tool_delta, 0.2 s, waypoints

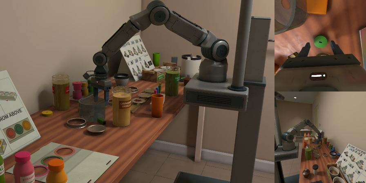R -172 532 1636, -1 100 0, -70 -1 71, 72. Base. Camera 569, 1 28 96, 100 -3 0

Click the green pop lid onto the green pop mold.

R500501509500500500501 B500500500
